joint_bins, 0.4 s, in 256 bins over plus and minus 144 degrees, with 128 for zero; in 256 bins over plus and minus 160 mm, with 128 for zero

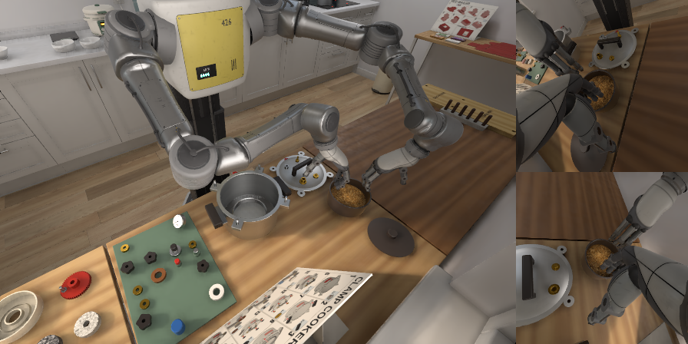R joints 63 17 -71 102 48 -80 46, 542 126 135, -18 -19 -96, 66 70 -26, 94, tips 10 -4 134, 25 106 136, 6 106 136, -11 107 131. L joints 72 50 -80 73 111 -78 -101, 677 291 120, 18 18 -97, 66 71 25, 94, tips 10 4 133, 25 -106 136, 7 -107 135, -11 -107 131. Torso joints 801. Base. Camera 839 -387 703, -55 44 -71, 61 79 2

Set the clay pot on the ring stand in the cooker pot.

128 126 127 125 128 129 127 232 128 128 128 128 128 128 128 128 128 128 128 128 128 128 128 128 128 128 128 232 128 128 128 128 128 128 128 128 128 128 128 128 128 128 128 128
